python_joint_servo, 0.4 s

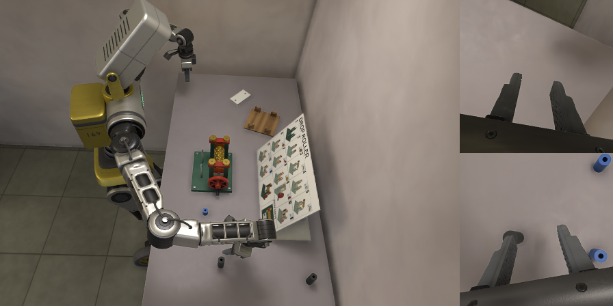R joints 94 79 -105 74 106 -106 20, 319 -508 114, -41 25 -88, 44 90 5, 50. L joints 83 83 -79 129 -88 94 -139, 319 321 152, 0 0 -100, 9 100 0, 36. Torso joints 441. Base. Camera 167 -875 1166, 19 56 -80, 97 -24 6
right.servo_j([1.648, 1.382, -1.832, 1.288, 1.851, -1.854, 0.350])
right.gripper.move(0.050)
left.servo_j([1.453, 1.448, -1.383, 2.255, -1.534, 1.634, -2.426])
left.gripper.move(0.036)
torso.move(0.441)
base.move(0.000, 0.000, 0.000)

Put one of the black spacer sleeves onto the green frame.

right.servo_j([1.604, 1.331, -1.854, 1.188, 1.718, -1.864, 0.086])
